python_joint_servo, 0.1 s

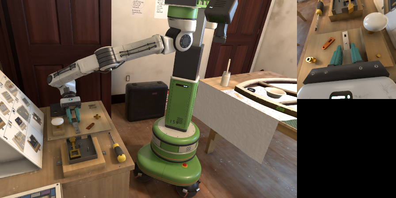R joints 42 78 120 49 -69 -105 35, 669 -398 23, 54 62 -57, 75 -66 0, 29. Torso joints 459. Base. Camera 1368 221 592, -85 -29 -43, -36 93 8
arm.servo_j([0.741, 1.370, 2.102, 0.857, -1.202, -1.834, 0.606])
arm.gripper.move(0.029)
torso.move(0.459)
base.move(0.000, 0.000, 0.000)

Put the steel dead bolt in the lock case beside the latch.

arm.gripper.move(0.000)
